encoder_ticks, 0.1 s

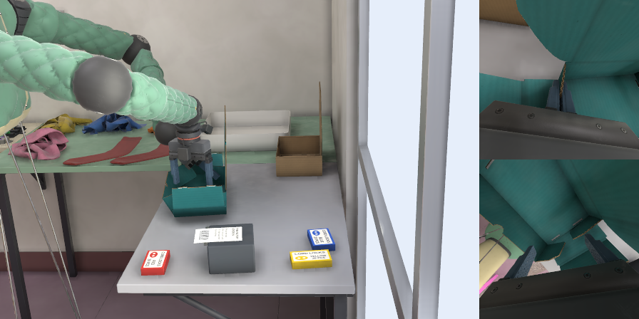R joints 82 33 -109 110 74 -71 13, 655 -46 102, 1 0 -100, 93 -36 1, 95. L joints 61 51 -102 116 3 -52 86, 705 175 36, 71 -20 -67, -26 -97 1, 2. Torso joints 800. Base. Camera 861 -1735 736, -4 95 -32, 100 2 -5
2976,2419,810,3299,2886,1244,2193,95,2737,2632,890,3363,2085,1457,3031,2,800,0,0,2048

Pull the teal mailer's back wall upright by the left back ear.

2984,2432,802,3303,2891,1251,2080,95,2729,2627,889,3355,2070,1455,3036,0,799,0,0,2048
